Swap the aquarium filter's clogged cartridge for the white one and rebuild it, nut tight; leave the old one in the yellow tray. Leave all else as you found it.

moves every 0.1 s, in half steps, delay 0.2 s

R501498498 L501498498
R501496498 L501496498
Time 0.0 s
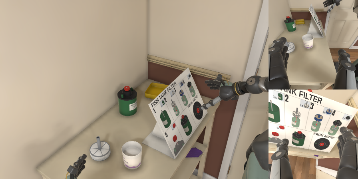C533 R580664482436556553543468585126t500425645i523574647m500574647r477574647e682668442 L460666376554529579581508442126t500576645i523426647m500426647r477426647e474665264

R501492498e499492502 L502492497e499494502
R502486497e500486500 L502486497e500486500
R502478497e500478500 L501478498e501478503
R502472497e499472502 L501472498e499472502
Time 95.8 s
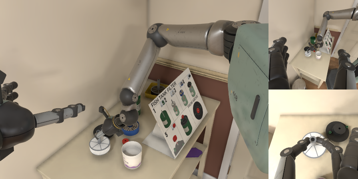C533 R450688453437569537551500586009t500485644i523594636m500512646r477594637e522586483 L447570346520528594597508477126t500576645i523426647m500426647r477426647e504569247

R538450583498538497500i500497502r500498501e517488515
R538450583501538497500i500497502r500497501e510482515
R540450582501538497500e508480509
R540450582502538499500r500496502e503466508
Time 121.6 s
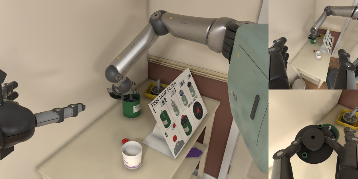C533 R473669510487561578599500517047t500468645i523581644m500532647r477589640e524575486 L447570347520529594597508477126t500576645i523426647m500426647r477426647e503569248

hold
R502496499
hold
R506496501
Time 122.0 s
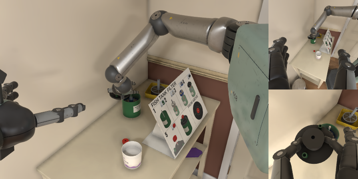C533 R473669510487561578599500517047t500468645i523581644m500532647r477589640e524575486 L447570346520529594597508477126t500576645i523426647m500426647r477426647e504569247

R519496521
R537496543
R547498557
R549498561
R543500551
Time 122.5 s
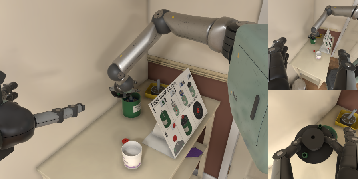C533 R476669515487561578599500516046t500468645i523581644m500532647r477589640e528575489 L447570346520528594597508477126t500576645i523426647m500426647r477426647e504569247

R533500538
R522500524
R515504514e518508509
R509508506e511514505
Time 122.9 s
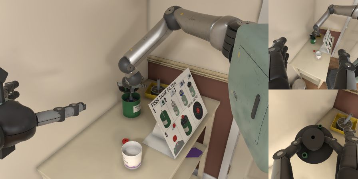C533 R485670526487561578599500517046t500468644i523581644m500532647r477589640e540574497 L447570347520529594597508477126t500576645i523426647m500426647r477426647e504569248

R506512501e500514500
R503514498e497518495
R502514496
R503512498
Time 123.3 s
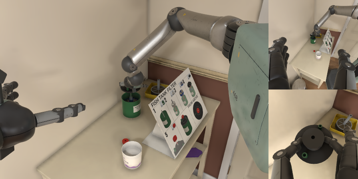C533 R487673529487561578599500517046t500468644i523581644m500532647r477589640e543576498 L447570347520529594597508477126t500576645i523426647m500426647r477426647e503569248

R502510499
R503506498
hold
R502496496
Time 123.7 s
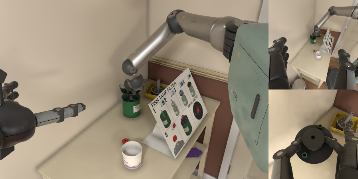C533 R487676529487561578599500517046t500468644i523581644m500532647r477589640e543578498 L447570347520529594597508477126t500576645i523426647m500426647r477426647e503569248

hold
R502500496
R502520496
R502538499e485526489
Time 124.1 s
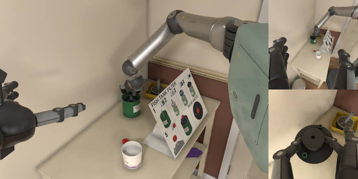C533 R487677529487561578599500517046t500468645i523581644m500532647r477589640e543579497 L447570347520529594597508477126t500576645i523426647m500426647r477426647e503569248

R502542499e490534490
R503534498
R503524498
R503516498
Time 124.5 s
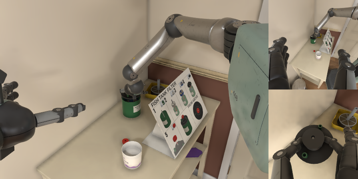C533 R487684529487561578599499516046t500468644i523581644m500532646r477589640e541583496 L447570347520529594597508477126t500576645i523426647m500426647r477426647e503569248

R503506498
R503500498
hold
hold
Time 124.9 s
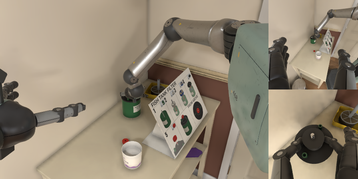C533 R487688529487561578599500517046t500468644i523581644m500532646r477589640e540585495 L447570347520529594597508477126t500576645i523426647m500426647r477426647e503569248

Rt500512498m500483496
R503498498t500499500m500499500
Rm500501500
hold
R502498499t500500499m500501500
R502492499t500499500
R502472499t500495500i500501499m500504500r500501499
R502450499t500492500i500511493m500507500r500507495
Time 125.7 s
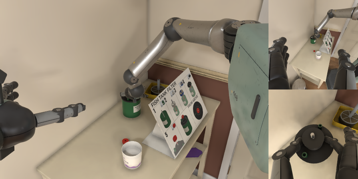C533 R487689529487561578599500517051t500465645i523581644m500534647r477589640e540585495 L447570346520529594597508477126t500576645i523426647m500426647r477426647e503569248

R500440490t500493500i500516490m500505500r500506496
R499444481499500498500t500496500i500513491r500511491
R496464473492494491500i500512491
R496486469486488483500i500508494r500507494
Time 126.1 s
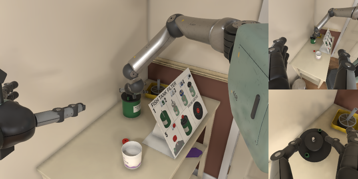C533 R487680528487561578599500517062t500460645i523589639m500539647r477592638e543582497 L447570347520529594597508477126t500576645i523426647m500426647r477426647e503569248

R496502459482484478500r500505496
R495514450481482476500i500503497
R494518446480480478500i500501499r500502499
R495520443478478479500
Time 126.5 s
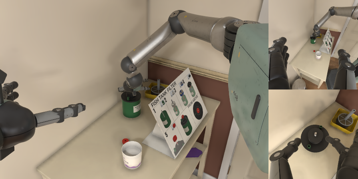C533 R486676521488570571596491525063t500459645i523601630m500540647r477601631e544579498 L447570346520529594597508477126t500576645i523426647m500426647r477426647e503569248

R495520443478478479500
R493520444479478480500r500501499
R493520444477478482500
R493520444479476483500e480498489
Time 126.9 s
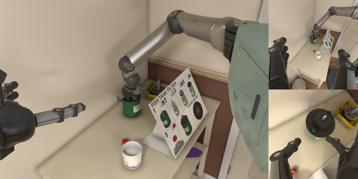C533 R484681509491581557589481542063t500459645i523602629m500540647r477601630e542579497 L447570346520529594597508477126t500576645i523426647m500426647r477426647e503569248

R495522443479476483500
R496522445477476484500
R494520446476474487500
R494520446476474487500
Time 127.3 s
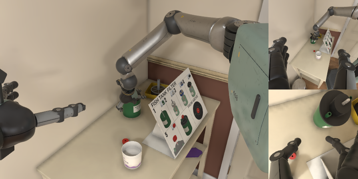C533 R482687497493590542577477560063t500459645i523602629m500540647r477601631e539578496 L447570346520529594597508477126t500576645i523426647m500426647r477426647e503569248

R494520446478474489500
R494520446476474490500
R493522444476472490500
R494522446477472492500
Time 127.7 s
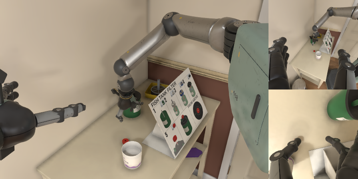C533 R480691486496596527563481575063t500459645i523602629m500540647r477601631e537580494 L447570346520529594597508477126t500576645i523426647m500426647r477426647e503569248

R496522449477474494500
R495526455478476496500
R497534468486484497500
R501536480492492498500
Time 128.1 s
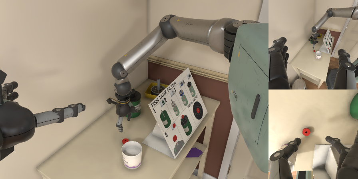C533 R478697472499600507542494590063t500459645i523602629m500540647r477601631e534582492 L447570346520529594597508477126t500576645i523426647m500426647r477426647e503569248

R502522489
hold
hold
hold
